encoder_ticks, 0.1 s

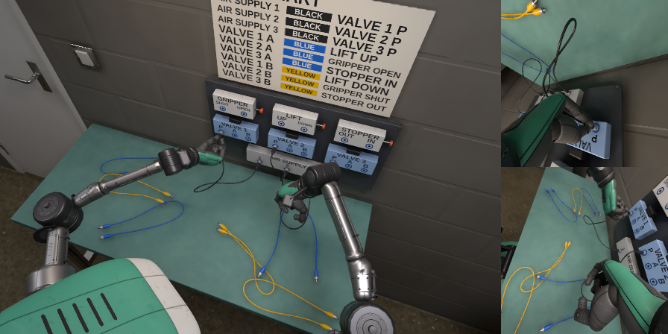R joints 117 49 -85 84 111 -92 -20, 526 -205 224, -23 -22 -95, 45 84 -30, 12, tips 17 28 106, 17 67 108, 6 43 74, -10 40 66, -21 39 59. L joints 98 41 -77 94 55 -49 -100, 717 103 231, 100 -1 -1, 1 59 81, 0, tips 13 -44 124, 24 -49 125, 7 -60 126, -10 -43 56, -22 -42 51. Torso joints 181. Base. Camera 40 -258 1104, 56 20 -80, 33 -94 -1
3384,2602,1082,3001,3314,1001,1821,12,17,28,106,17,67,108,6,43,74,-10,40,66,-21,39,59,3163,2519,1175,3122,2678,1496,909,0,13,-44,124,24,-49,125,7,-60,126,-10,-43,56,-22,-42,51,181,0,0,2048

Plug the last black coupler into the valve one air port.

3382,2596,1080,2991,3314,1001,1816,12,17,28,106,17,67,107,6,43,74,-10,40,66,-21,39,59,3163,2508,1174,3092,2683,1506,893,0,16,-55,120,22,-44,123,6,-52,123,-10,-43,56,-21,-41,52,181,0,0,2048
